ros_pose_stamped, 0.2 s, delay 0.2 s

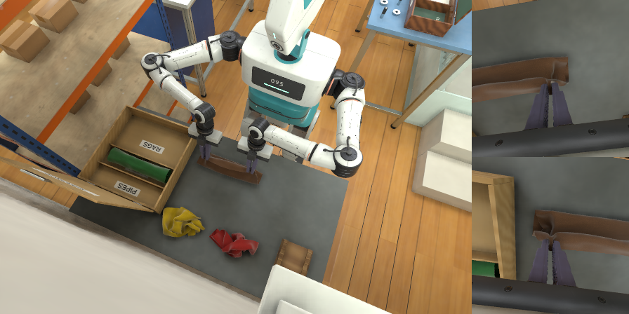R 421 -185 881, 24 1 -97, -7 100 0, 8. L 396 19 889, 23 1 -97, -7 100 0, 8. Base. Camera 798 172 1983, -36 -20 -91, -44 90 -2
right_pose: {position: {x: 0.4210, y: -0.1854, z: 0.8812}, orientation: {x: -0.034, y: 0.992, z: 0.003, w: 0.120}}
right_gripper: {position: 0.0085}
left_pose: {position: {x: 0.3964, y: 0.0193, z: 0.8892}, orientation: {x: -0.035, y: 0.993, z: 0.003, w: 0.117}}
left_gripper: {position: 0.0082}
base: {forward: 0.0000, left: 0.0000, turn_left: 0.000}

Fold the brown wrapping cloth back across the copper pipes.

right_pose: {position: {x: 0.4004, y: -0.1876, z: 0.8612}, orientation: {x: -0.033, y: 0.985, z: 0.004, w: 0.171}}
right_gripper: {position: 0.0079}
left_pose: {position: {x: 0.3743, y: 0.0174, z: 0.8662}, orientation: {x: -0.035, y: 0.985, z: 0.008, w: 0.169}}
left_gripper: {position: 0.0079}
